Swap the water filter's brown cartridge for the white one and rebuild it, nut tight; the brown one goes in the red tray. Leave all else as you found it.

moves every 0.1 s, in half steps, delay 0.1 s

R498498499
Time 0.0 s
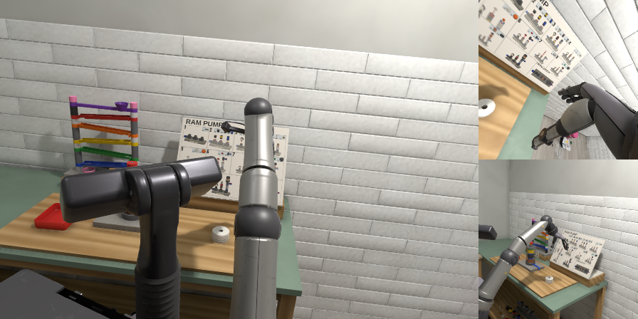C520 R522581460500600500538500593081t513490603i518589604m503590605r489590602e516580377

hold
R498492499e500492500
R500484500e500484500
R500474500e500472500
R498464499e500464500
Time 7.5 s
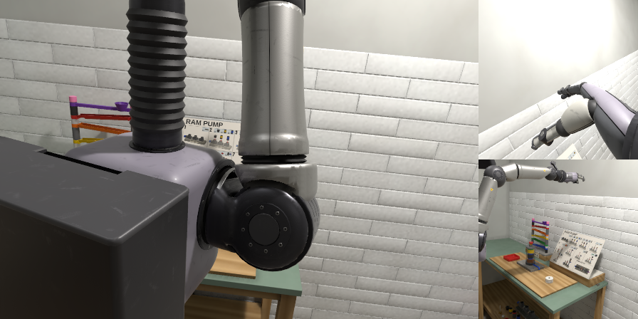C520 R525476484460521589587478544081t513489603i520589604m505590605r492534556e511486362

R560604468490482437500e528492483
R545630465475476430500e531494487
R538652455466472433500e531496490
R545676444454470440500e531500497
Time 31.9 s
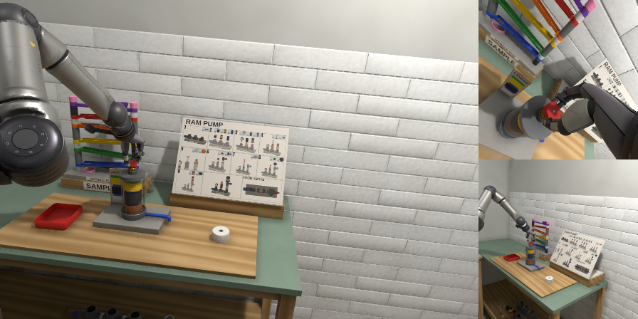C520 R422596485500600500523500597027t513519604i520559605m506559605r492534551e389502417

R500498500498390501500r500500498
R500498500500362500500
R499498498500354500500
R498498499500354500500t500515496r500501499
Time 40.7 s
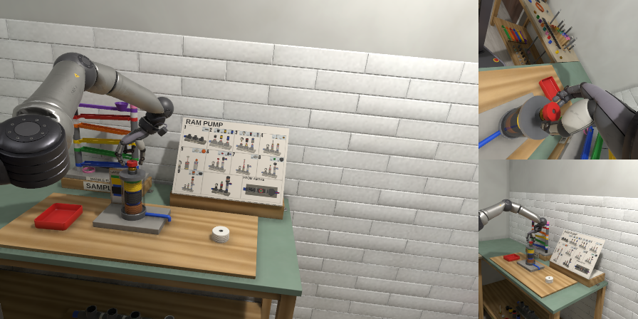C520 R422596485500600500401500485039t513514605i520565605m505565606r492534555e405522437

R499498496500646500500
R499498496500646500500
R499498496500646500500
R501498496500646500500t500505500i500495500m500494500e434462437
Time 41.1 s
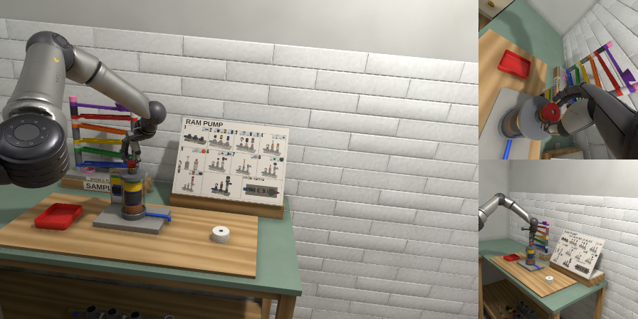C520 R422596486500600500427500568039t513514605i520565605m505565606r492534555e395513429

R501500498500644500500e474440434
R501498498502630499500t500505500m500494500e510432442
R501496496501586498500t500505500i500495500m500496500
R499496498501542498500t501504499i499499500m500498499
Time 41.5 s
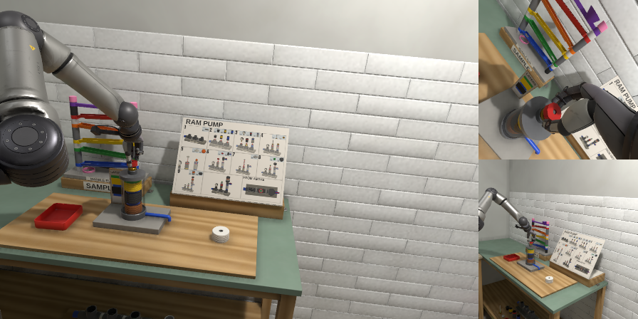C520 R422596485499600500505500600031t512517605i520561605m505560606r492534555e389504418

Rt501509498i499497500m500494498r500500498
Rt501514496i499494498m500491496
Rt501512497i499495498m500493497r500500497
R499498498500488500500t501511498i500495499m500493498
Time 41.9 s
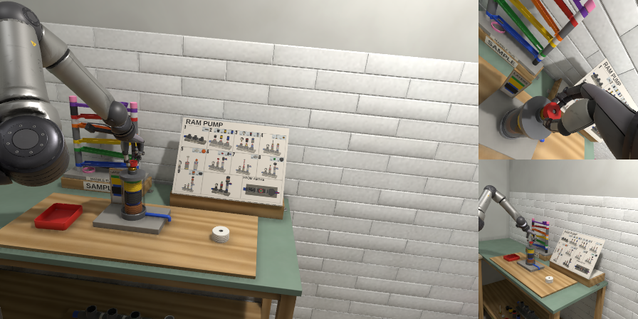C520 R422596485500600500524500597027t512519604i520559605m505559605r492534554e389502416

R499496498498444501500r500500498
R499496498498398501500r500500498
R498496499500366500500r500500498
R498496499502356501500
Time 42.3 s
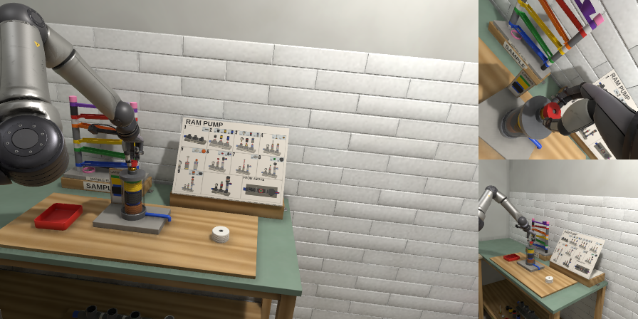C520 R422596485500600499496501600027t513519604i520558605m505559605r492534551e393502419

R498496499502354501500t500512497i499496499m500493498r500500498
R497498497500354500500t500514497i499496499
R497498497500352500500t500516496i499495499m500492497r500501498
R498498499500352500500t500517496
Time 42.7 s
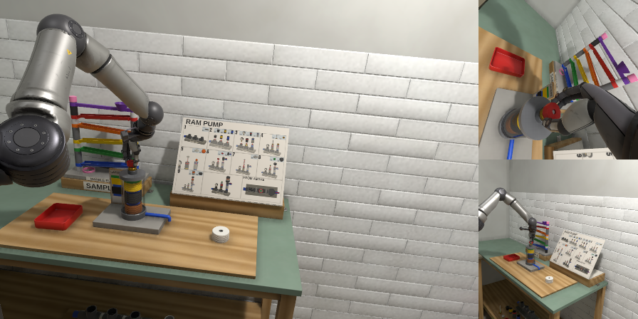C520 R422596485500600500420500560027t513519605i520558605m505558605r492534549e408506428

R499496498498354501500
R498496499498354501500r500501499
R498498499500354500500
R498498499500354500500
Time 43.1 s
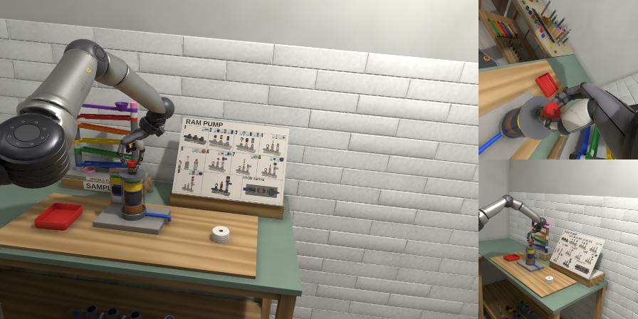C520 R423596485500600500403500475027t513519605i520558605m505558605r492535548e414518436

R497498497500354500500
R497498497500354500500t499515496i499494498r499501500
R497498497498354501500t498513497i500495499m500492498e434532501
R497498497498354501500t498511497i500496499m500493498e397526488
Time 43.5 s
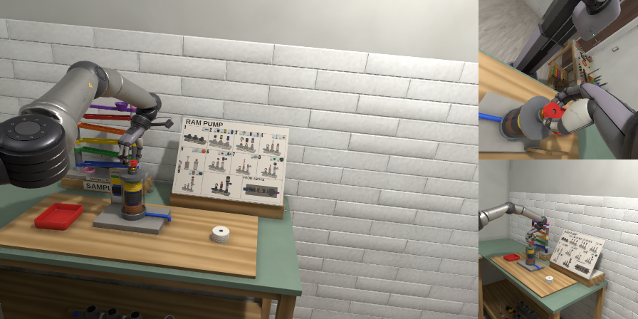C520 R423596485501600500460500409026t513519605i520558605m505559605r492536547e411529441

R495498497498354501500t498513497i500495499e368524470
R495498497500354500500t499515496m500492497e354514449
R495496497501354502500t499516496i499494499
R497496497500364500500t499511497i499496499m500494498
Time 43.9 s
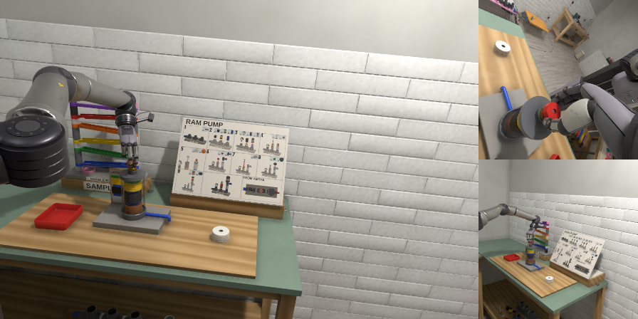C520 R423596485500600500546500411027t513519604i521558605m506559605r491536547e391533436

R499496496500402500500t500503500i500499500m500498500
R499496496501448498500t500498500i500501500m500501500
R499498496502484499500t499497500i500502500m500502500
R499498498502514499500t499496500i500503500m500503500
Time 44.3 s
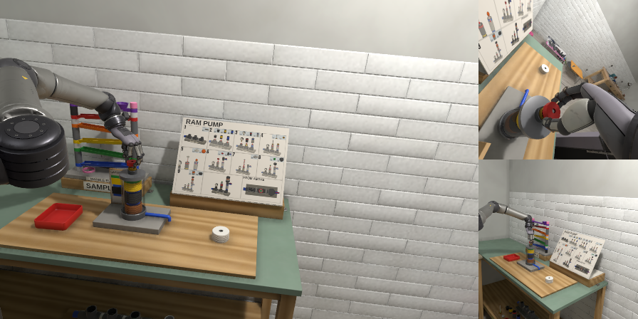C520 R422596485500600499590499456029t514518605i521559605m506560606r491536547e377529427

R499498498502560501500t499496500i500504500m500505500
R499498498502606501500i499504500r500499504
R500500500500634500500r501498505
R502500499500644500500r501498506
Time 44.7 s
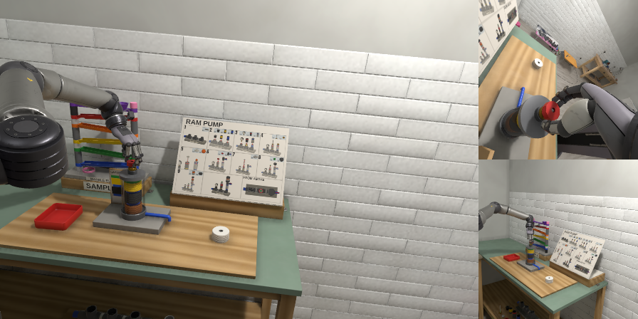C520 R422595485500600500574500433037t513514605i521564605m506564606r491536548e381531431

R501498498500646500500
R501496496500648500500r500499503
R498496494500648500500e579484518
R499496496501648502500
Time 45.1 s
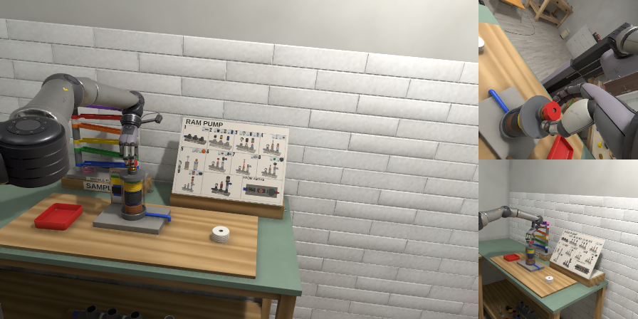C520 R422596485501600500495500400039t513513605i520565605m506565606r492534554e399537440

R497496497501648502500r500500501
R497496497501646502500
R497498497500646500500
R499498496500646500500e480434470
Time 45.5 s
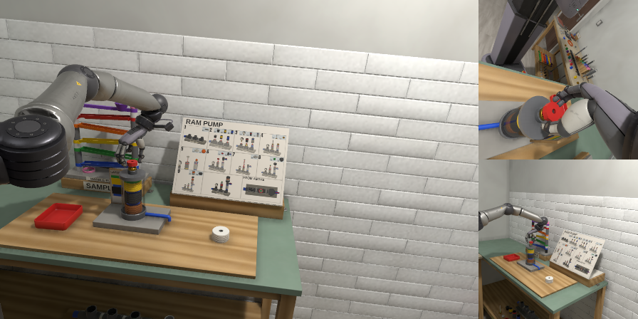C520 R422596485500600500419500442039t513513605i520565605m506565606r492533555e406529440

R499498498500646500500
R499496498500646500500
R499496496500646500500
R499498496500646500500
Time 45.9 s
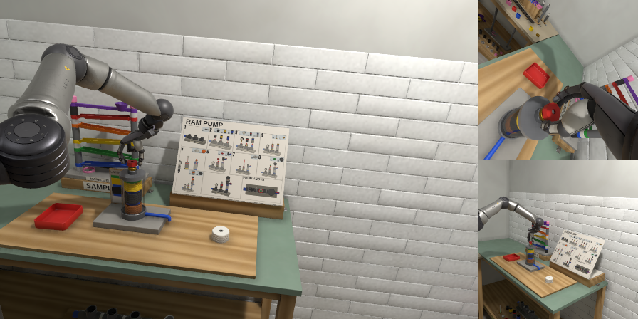C520 R422596485500600500404500527039t513513605i520565605m506565606r492534555e400518434

R499498496500646500500
R501498498500646500500t500505500i500495500m500494499e437456434
R501498498500644500500e475434430
R501498496499634498500t500505500i500495500m500494500e510424437
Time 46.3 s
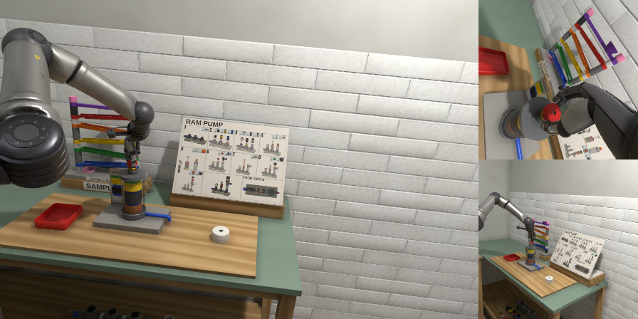C520 R422596485500600500461500592038t513514605i520564605m506564606r492534555e387512424

R501496496501592498500t500505500i500496500m500496500
Rt500503499i500499499m499498499
Rt501508498i499496499m499495498r500500498
Rt501509498i499496499
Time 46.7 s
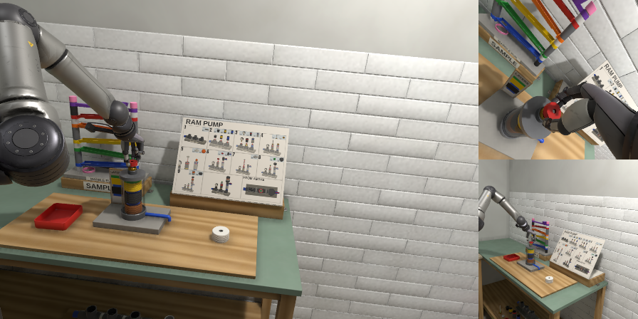C520 R422596485500600500522500597029t512519605i520560605m506561606r492534555e388502416

R499498498500500500500r500500497
Rt501510498i500495499m500494498
Rr500500498
R499496498500492500500r500500498
R499498498500450500500r500500498
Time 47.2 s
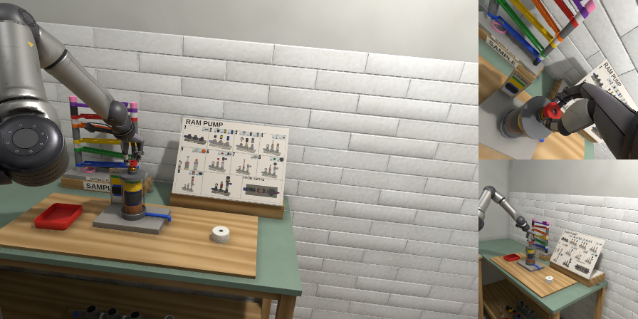C520 R422596485500600500523500597027t513520604i520559605m505560605r492534552e388502416

R499498498500404500500
R499498498500370500500t500510498i499495499m500494499r500500498
R499496498501358502500
R499496498501354502500t500511498r500501498
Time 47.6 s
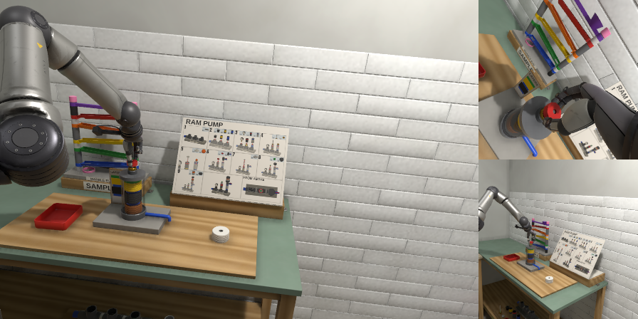C520 R422596485500600499477501597027t513519604i520558605m505559605r492534550e394503421

R499498498500354500500t500513497i499495499m500494498
R499498498500354500500t499515496i499494499m500494498
R499498498500354500500t499516496r500501499
R498498499500354500500e545566546
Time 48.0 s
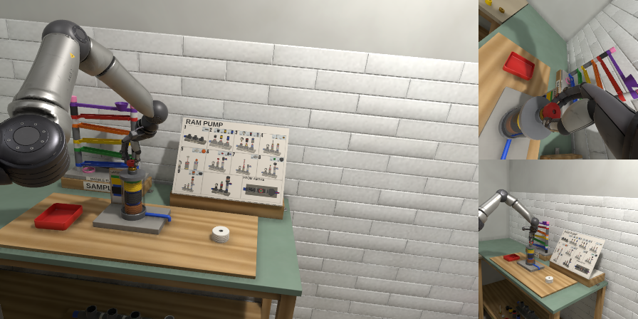C520 R422596485500600500410500544027t514519604i520558605m505559605r492535548e409508430

R498498499500356500500m500493498
R498498499500356500500
R498498499500356500500
R498498499500354500500
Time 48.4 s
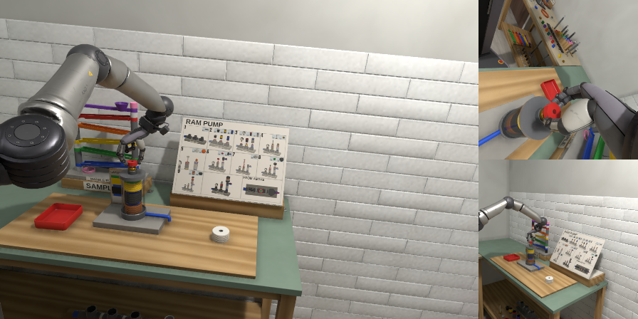C520 R423595485500600500409500458026t513520604i520558605m505559605r492535547e414520437

R498498499500356500500
R496498499500356500500
R495498497500356500500e405526492
R495496497500354500500e371522474
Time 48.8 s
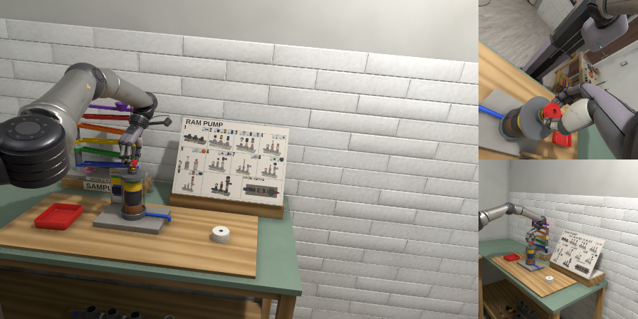C520 R423595485500600500475500403026t513520604i520558605m505559605r492535547e409530441

R495492497499362498500e363514459
R497490497499402498500e406502465
R497492497500450500500e453498479
R499496496t498515496i499493498r500501499
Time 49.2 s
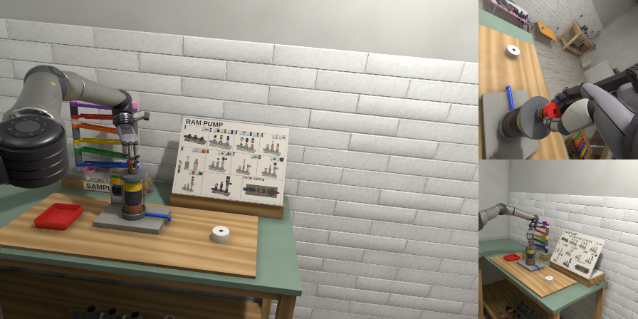C520 R422595485500600499553499415026t513520604i520558605m505559606r492535547e388532435

hold
hold
R497478495
R497460495502506499500
